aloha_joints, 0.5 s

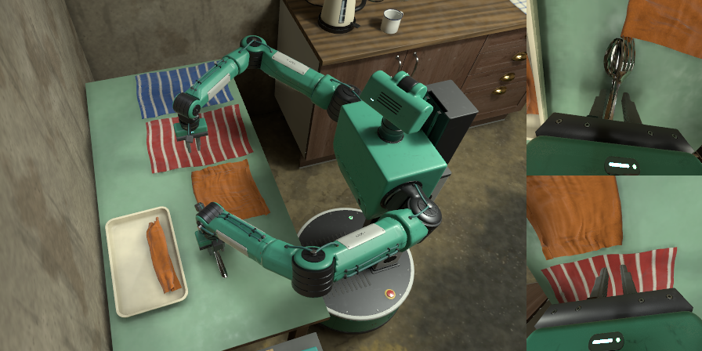R joints 101 54 -97 94 98 -91 -48, 618 -333 909, 0 3 -100, 100 -2 0, 23. L joints 106 17 -117 85 109 -69 -26, 636 50 826, -1 -1 -100, -100 -6 1, 30. Torso joints 499. Base. Camera 721 729 2139, -20 -56 -80, -95 31 2
[1.855, 0.293, -2.051, 1.475, 1.910, -1.213, -0.458, 0.27, 1.768, 0.938, -1.689, 1.643, 1.708, -1.584, -0.846, 0.21, 0.499, 0.000, 0.000, 0.000]

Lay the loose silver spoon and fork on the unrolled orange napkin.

[1.837, 0.290, -2.054, 1.472, 1.895, -1.201, -0.454, 0.27, 1.768, 0.938, -1.689, 1.643, 1.708, -1.584, -0.847, 0.21, 0.499, 0.000, 0.000, 0.000]
